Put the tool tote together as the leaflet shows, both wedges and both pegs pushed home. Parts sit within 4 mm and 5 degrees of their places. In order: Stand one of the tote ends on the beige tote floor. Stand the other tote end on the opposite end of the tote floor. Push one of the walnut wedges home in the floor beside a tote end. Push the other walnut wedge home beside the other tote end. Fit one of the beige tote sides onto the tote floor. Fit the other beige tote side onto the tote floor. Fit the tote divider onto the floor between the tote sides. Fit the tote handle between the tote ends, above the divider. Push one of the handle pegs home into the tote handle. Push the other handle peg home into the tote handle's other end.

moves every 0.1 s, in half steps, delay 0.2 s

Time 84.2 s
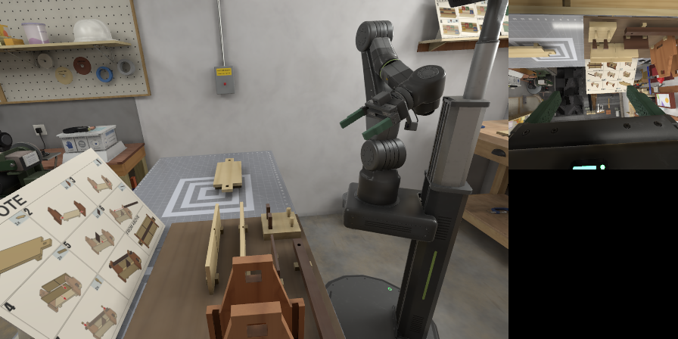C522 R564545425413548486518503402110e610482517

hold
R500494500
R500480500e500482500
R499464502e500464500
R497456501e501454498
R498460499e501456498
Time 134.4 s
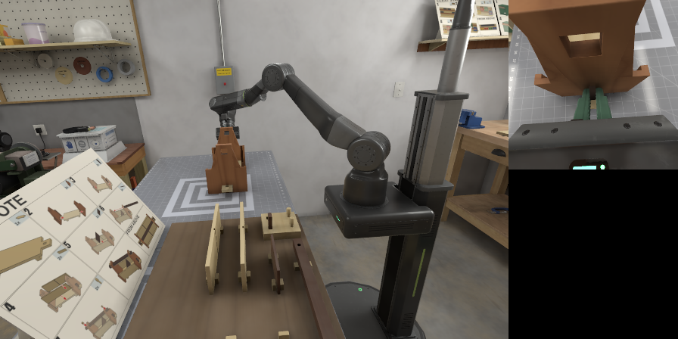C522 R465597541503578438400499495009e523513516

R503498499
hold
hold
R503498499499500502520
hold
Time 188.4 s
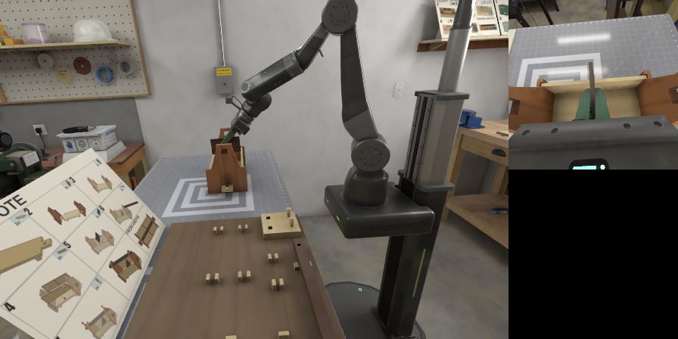C522 R463575505432573496494500600005e564470473

hold
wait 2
R499498497
hold
hold
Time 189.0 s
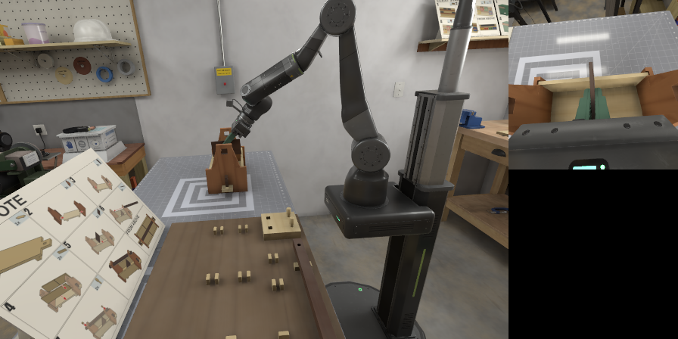C522 R463577505432573496494500600005e564471473

hold
R502504497
R502508497
R501510498
R503508499
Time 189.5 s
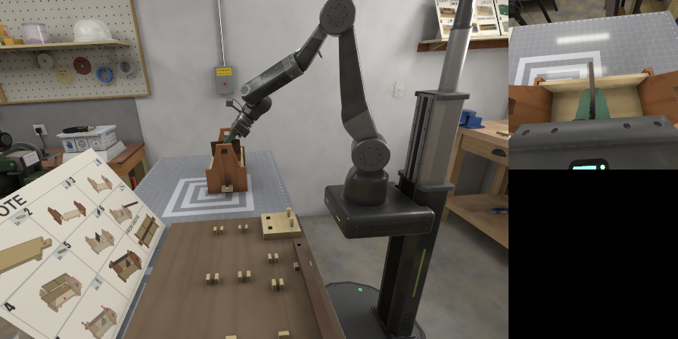C522 R463578505432573496494500600005e563471473

R500504500
hold
R501500498499500502500
R503502499498500506500
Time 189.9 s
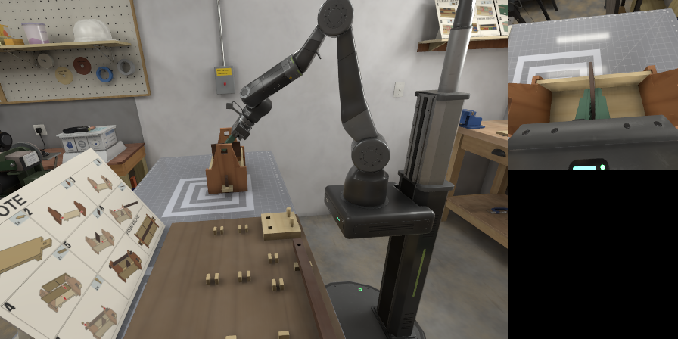C522 R463579505432573496494500600005e562471473

R503504499
R503504499500500504500
R504502498
hold
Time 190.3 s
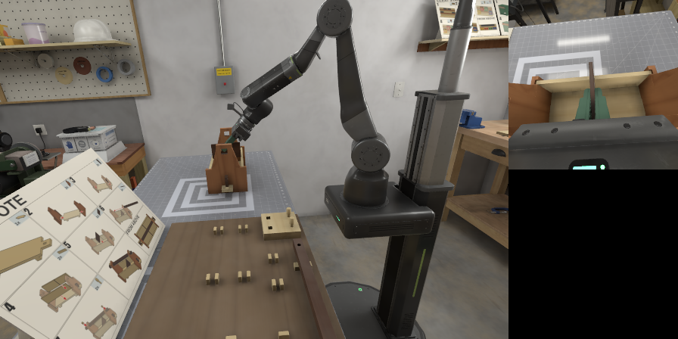C522 R463580505430571496495500600005e562471474

hold
hold
R501518498
R501540498
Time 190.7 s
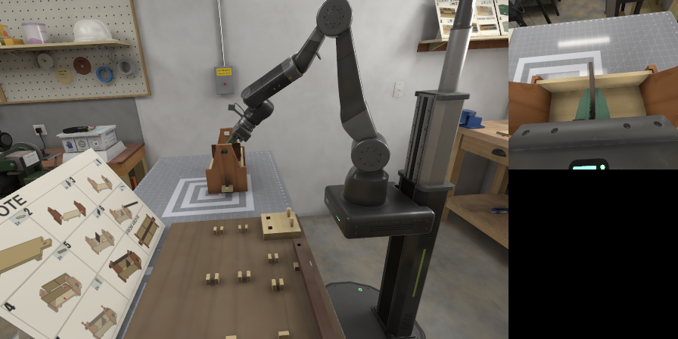C522 R463580505430571496495500600005e562471474

R503556499
R503560499
R503548499
R502528501
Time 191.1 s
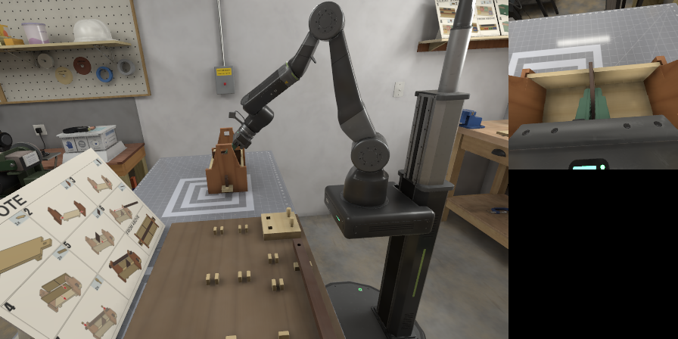C522 R463591505430571496495500600005e554474478

R503510499
hold
hold
R501500498500500500520
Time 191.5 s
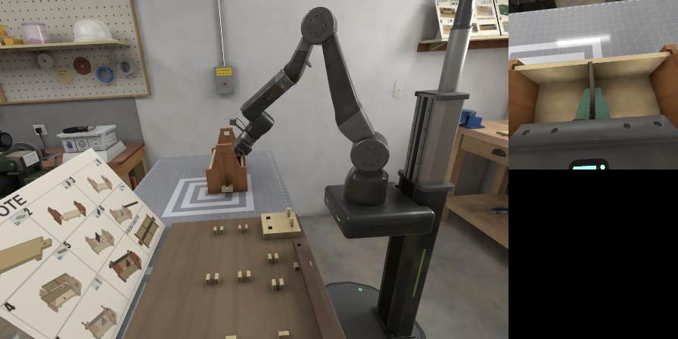C522 R463595505429571496494500600005e552476480

hold
hold
hold
hold
hold
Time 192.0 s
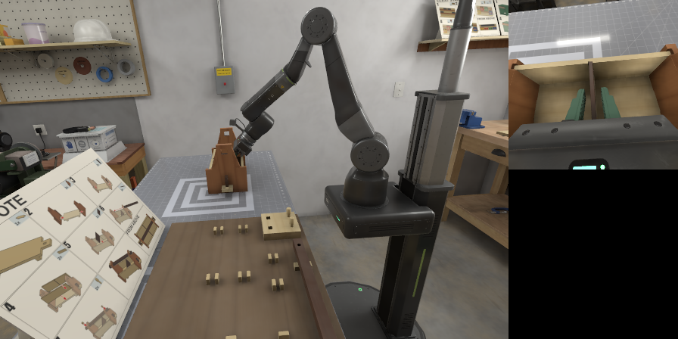C522 R463595505429571496494500600025e552476480

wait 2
R512480500
R523458498
R542432494500496500500
R560420489500490500506
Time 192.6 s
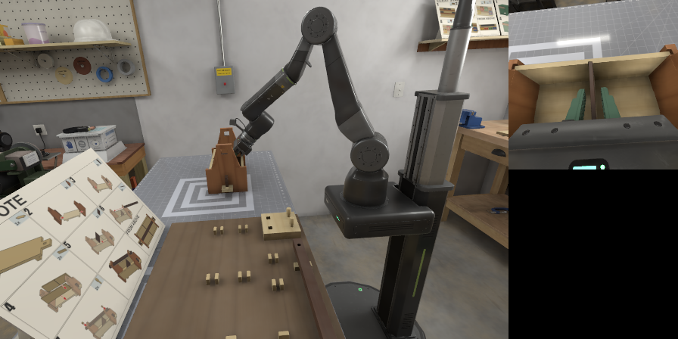C522 R464592505429571496494500600025e556474478

R581430478501480498500
R597452465501472498510
R602462456501466498500
R600464448501462498513
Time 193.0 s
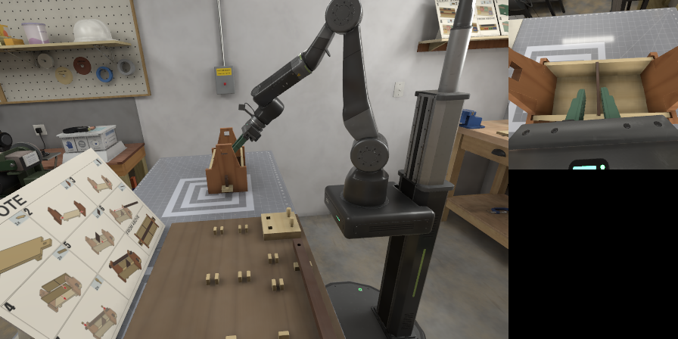C522 R478578501431571489484500599025e576467471

R589472432499460497500
R574484415499460497500
R550496397501462498500
R533504386501462498500
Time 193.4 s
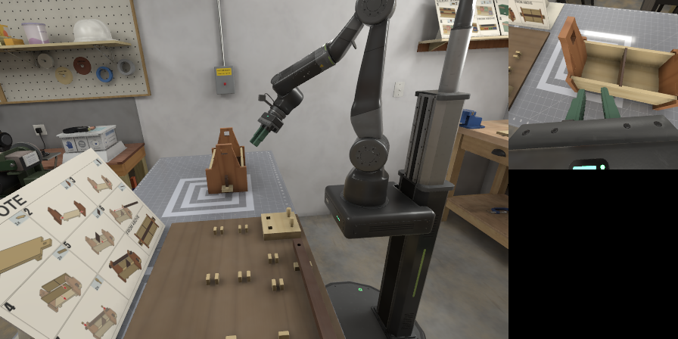C522 R497571491436572474462500592025e590466465

R527510381499462497500
R525510380499462497500
R525512380498464499500
R525514380500464500500
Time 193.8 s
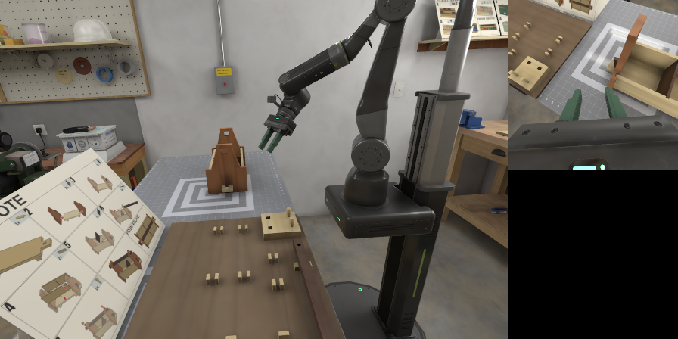C522 R505572469446573458438499579038e599466461

R523518384500462500500
R520524384501462498500
R519530386501462498500
R519534386501464498500
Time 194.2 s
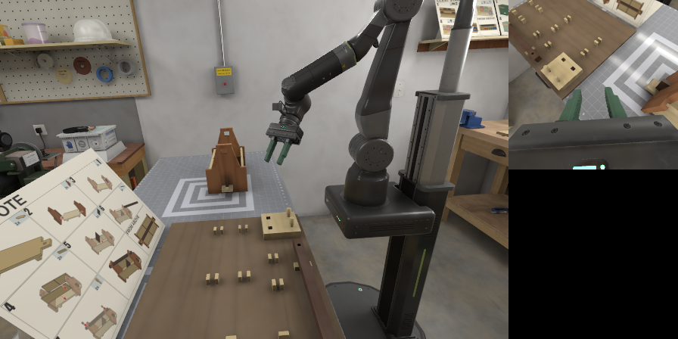C522 R511575441461574445418499557038e598466463

R518538388498464499500
R518538388498464499500
R518538388500464500500
R520538389500462500500
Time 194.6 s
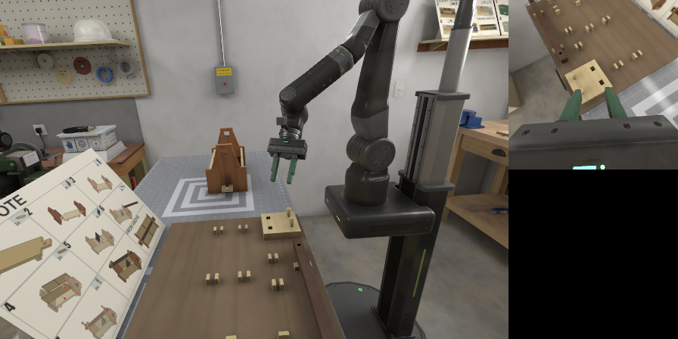C522 R515583417478575437406500533038e585466460

R518538390500462500500
R517536397500466500500
R515530414500472500500
R512520441500480500500
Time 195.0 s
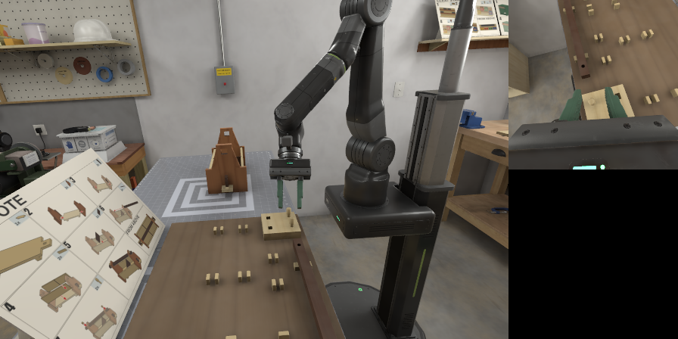C522 R518590397493575435401500510038e574468452

R505510470500490500500
R504504491
hold
R502498501
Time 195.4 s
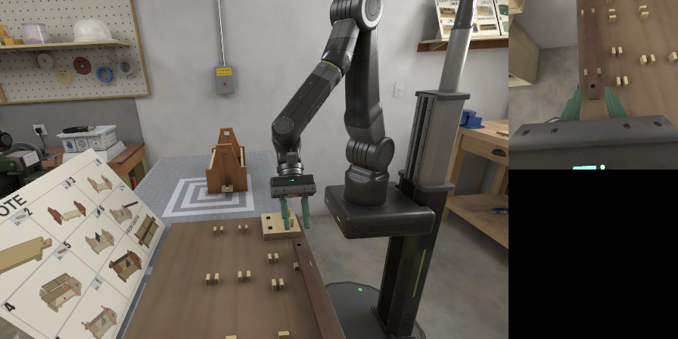C522 R520595383503576435400500495038e566471443

R500500500
R500510496
R501522491
R501534484
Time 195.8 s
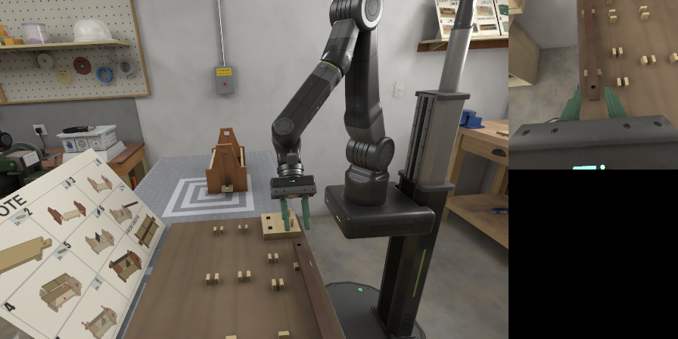C522 R521595383503576435400500495038e566471443

R501542479
R501536487
R500524496
R502510501
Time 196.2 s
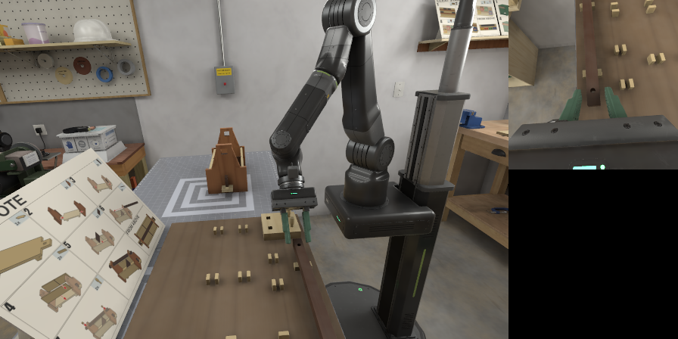C522 R521603379503576435400500495038e558475437

hold
hold
R501500503500500500462
hold
hold
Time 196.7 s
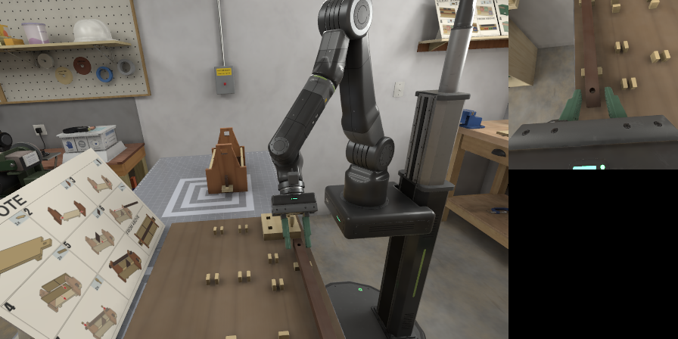C522 R521605379503576435400500495038e557476436

R502498501
hold
hold
hold
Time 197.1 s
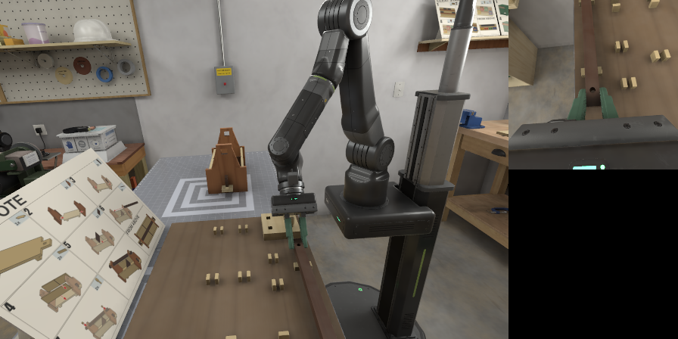C522 R521605379503576435400500495021e557476436

hold
hold
hold
R502498504
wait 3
R501478503
R501458503500502500500
R499442502502514501500
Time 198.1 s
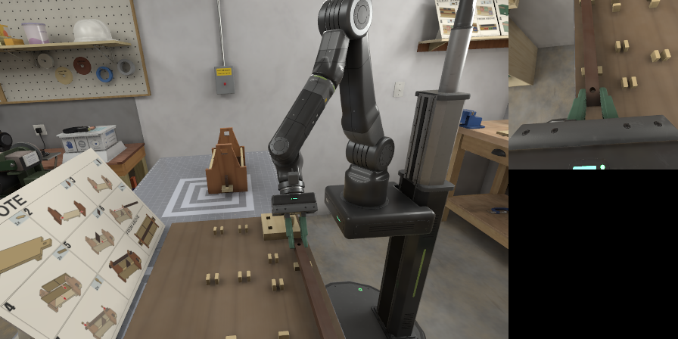C522 R521605379503576435400500495021e558475437

R494436501504526500500
R494446501507532500500
R492462502510536499500
R492470502509536497500
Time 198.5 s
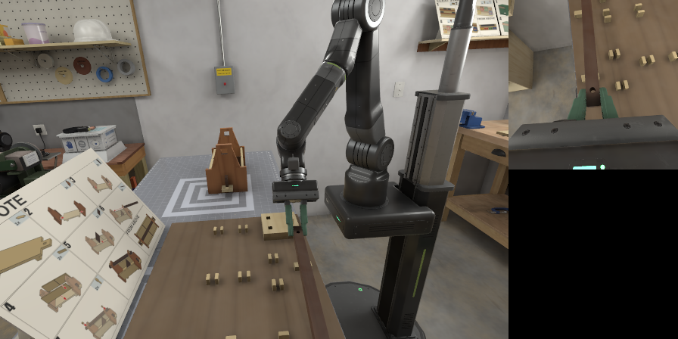C522 R520593379495578438400500508021e572470443

R492470502509536497500
R492470502508538498500
R493470503507538497500
R493470503505536496500
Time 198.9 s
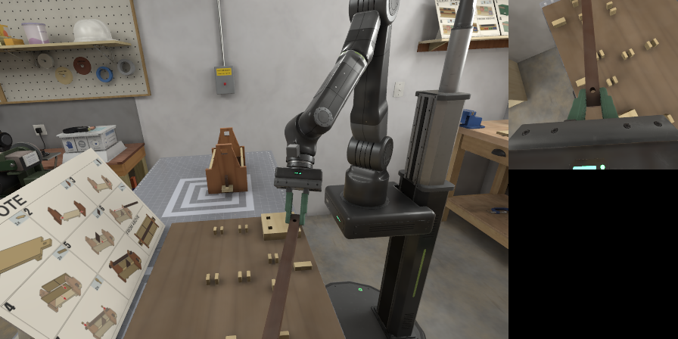C522 R518586380481583448406500535021e581468446

R492472502505536496500
R492474502505538496500
R491476503505538496500
R490476505505538496500
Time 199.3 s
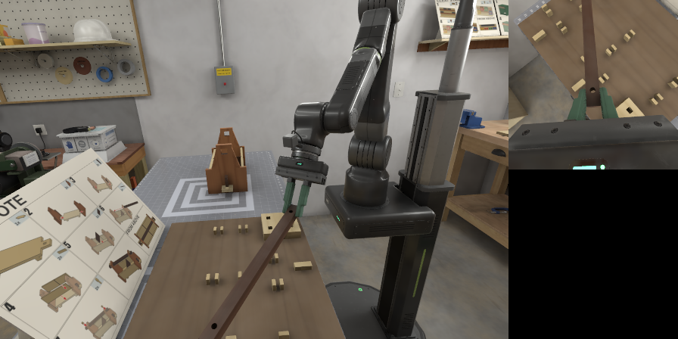C522 R516581380471586458417500556021e584467448

R488478504503538495500
R488480504502538497500
R485480505501538498500
R485482505501536498500
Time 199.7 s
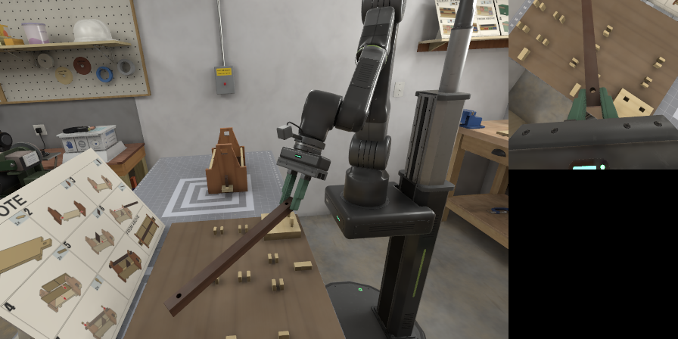C522 R514576381464589472439500580021e586467448

R484484506499536497500
R482486505498538499500
R480486506500538500500
R480488506500538500500
